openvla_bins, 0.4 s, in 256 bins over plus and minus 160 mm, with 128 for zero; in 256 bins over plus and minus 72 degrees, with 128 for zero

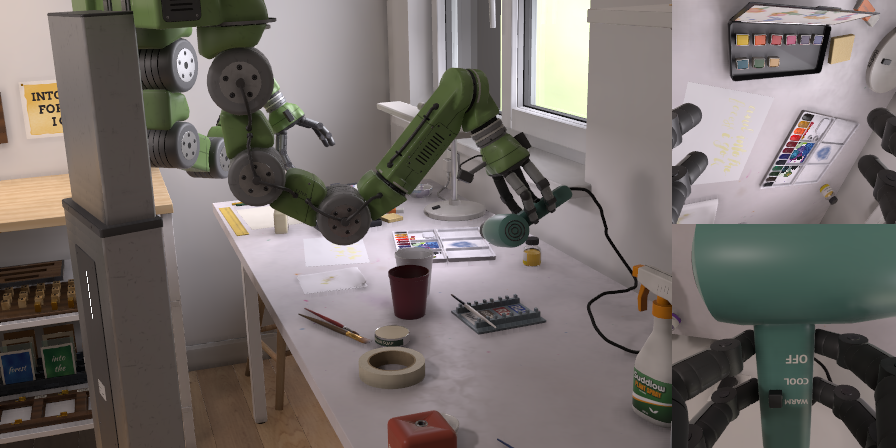R 359 -23 1543, 53 84 7, -14 1 99, 29, tips 19 -22 146, 18 23 146, -18 23 146, -18 -22 146. L -69 -179 2251, 55 81 21, 76 -59 27, 109, tips 19 63 147, 18 -62 147, -18 -63 146, -18 63 147. Base. Camera 649, -5 -96 -27

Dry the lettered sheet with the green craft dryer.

152 150 62 126 141 132 29 128 128 128 128 128 128 128 128 128 128 128 128 128 128 128 128 128 128 220 128 128 128 128 128 128 128 128 128 128 128 128 128 128 128
